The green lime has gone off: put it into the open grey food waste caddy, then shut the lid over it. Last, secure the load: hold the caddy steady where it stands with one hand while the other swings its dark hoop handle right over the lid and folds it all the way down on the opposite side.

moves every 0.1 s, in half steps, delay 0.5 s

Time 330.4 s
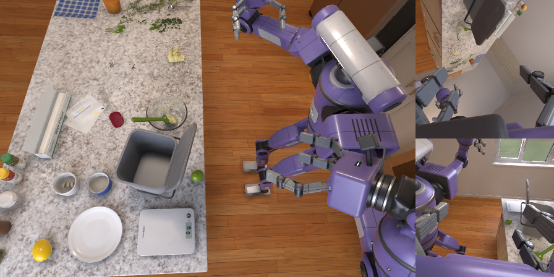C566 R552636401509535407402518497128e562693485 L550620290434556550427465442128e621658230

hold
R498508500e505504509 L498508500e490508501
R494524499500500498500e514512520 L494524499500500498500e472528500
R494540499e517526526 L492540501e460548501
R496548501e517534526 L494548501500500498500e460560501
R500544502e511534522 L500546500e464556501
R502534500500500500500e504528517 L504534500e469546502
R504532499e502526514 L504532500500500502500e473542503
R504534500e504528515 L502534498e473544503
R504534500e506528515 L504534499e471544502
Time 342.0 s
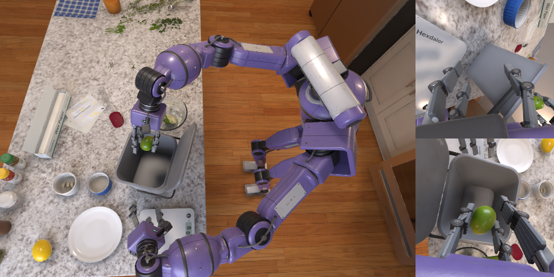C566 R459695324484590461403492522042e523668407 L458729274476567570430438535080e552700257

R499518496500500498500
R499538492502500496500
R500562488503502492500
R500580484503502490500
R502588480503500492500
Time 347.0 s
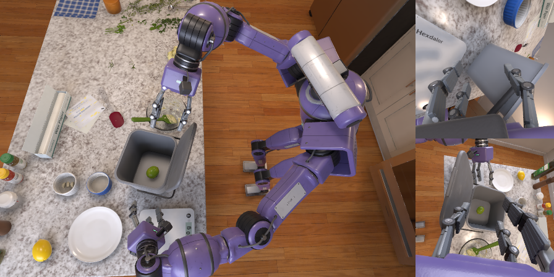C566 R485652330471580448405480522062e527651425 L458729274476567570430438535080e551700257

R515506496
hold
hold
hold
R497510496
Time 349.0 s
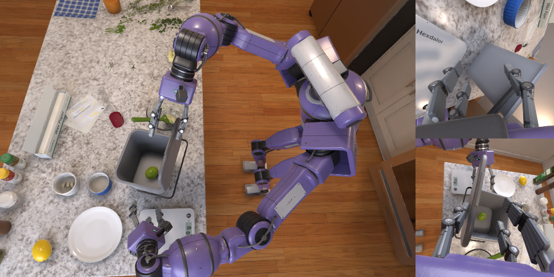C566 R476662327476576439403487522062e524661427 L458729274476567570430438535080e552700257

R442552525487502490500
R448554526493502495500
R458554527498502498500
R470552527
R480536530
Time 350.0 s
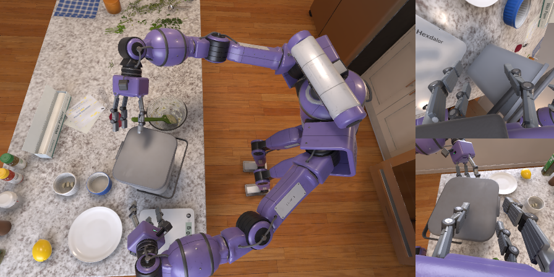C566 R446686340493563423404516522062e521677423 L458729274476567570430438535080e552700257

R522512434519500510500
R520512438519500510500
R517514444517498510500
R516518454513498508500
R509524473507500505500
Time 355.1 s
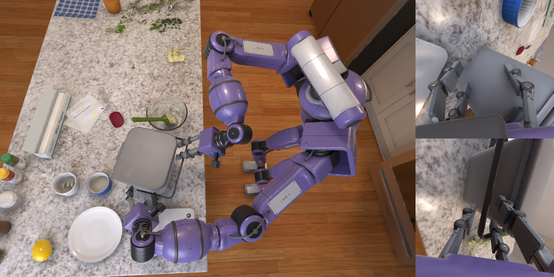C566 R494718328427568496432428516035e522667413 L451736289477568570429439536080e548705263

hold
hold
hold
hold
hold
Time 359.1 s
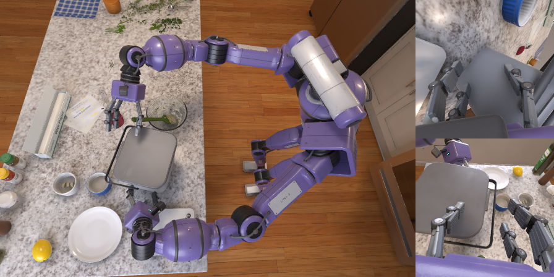C566 R440696342486561422403507523088e521683425 L451737290477568570429439536080e548706262

R511522491498500488500
R509524493497500492500
R506522497499500494500 L502502502
R498502500
R492488501 L500500500
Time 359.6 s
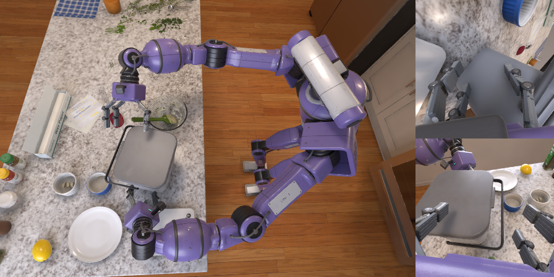C566 R442700343496555416406527522128e521687423 L451737290477568570429439536080e548706262

R492486499 L498500500
R496494500
L500502502
hold
R502498500 L502500498
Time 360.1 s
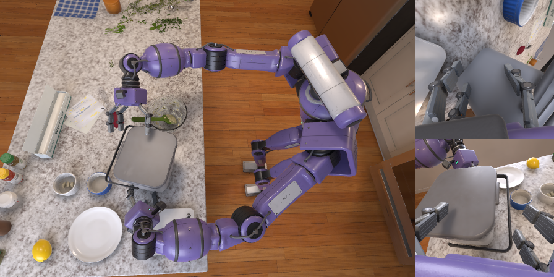C566 R443704342500554416408534521128e521688420 L452737291477568570429439536080e548706262

R501488504 L505498489
R505474509 L509492475
R511454511502500502500 L515482458
R518444514503500506500 L523470446500500500530
R528442518508498513500 L531454443
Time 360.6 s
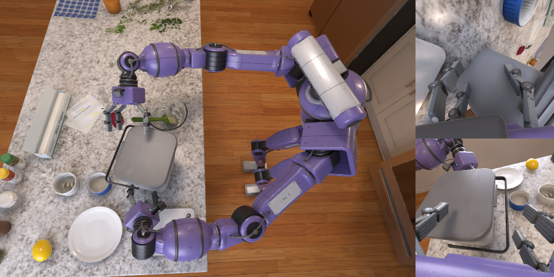C566 R442703341501554416408534521128e520687419 L451738291477568570429439536080e548707262

R534448520512498518500 L537442446
R538454519515500522500 L538432452
R542464517517500524500 L537426460
R544466516517498526500 L536428466
R544466516519498527500 L532436472
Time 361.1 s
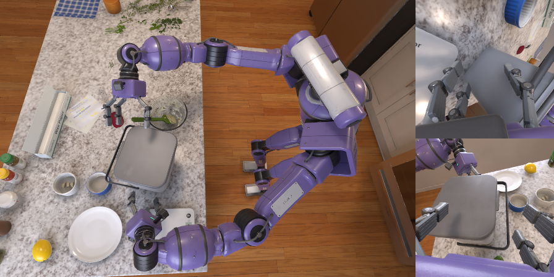C566 R445693344499555416408532522128e521684425 L455734282476568570429439535080e551704259

R545464514519498527500 L523454479
R543464513519498527500 L514472488
R538468515517498524500 L507488495
R532472514514498520500
R525480509510498513500
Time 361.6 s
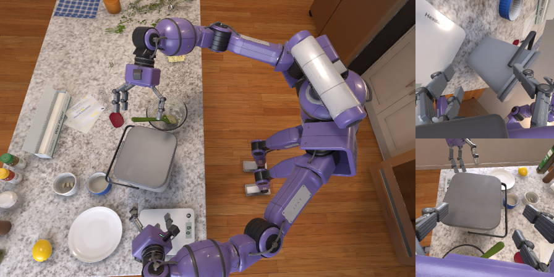C566 R455682349486565426403507525128e524679441 L465715269476568570429439535110e558695251

R516486504507498509500
R506494503
hold
R500500500500500500500
hold
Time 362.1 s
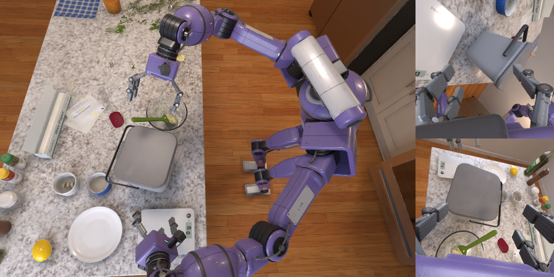C566 R467672353469571437405479523128e528671451 L469708266476568570429439535110e560692249

hold
hold
hold
hold
hold
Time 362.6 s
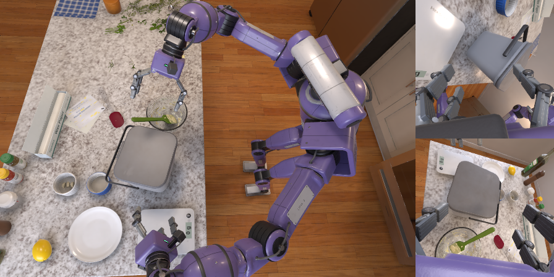C566 R469670354466572439406474522128e529669452 L469708266476568570429439535110e559692249

hold
hold
hold
hold
hold
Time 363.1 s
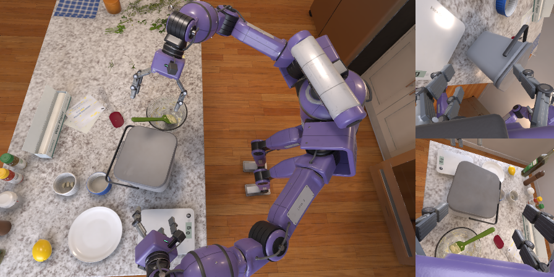C566 R469670354466572439406474522128e529669452 L469708266476568570429439535110e559692249

hold
hold
hold
hold
hold
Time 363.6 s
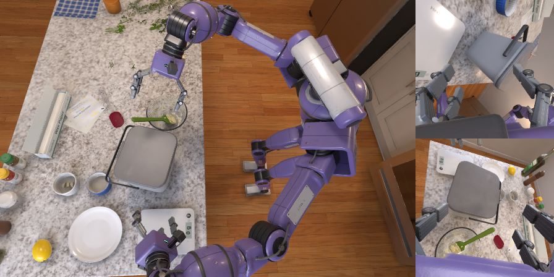C566 R469670354466572439406474522128e529669452 L469708266476568570429439535110e559692249

done
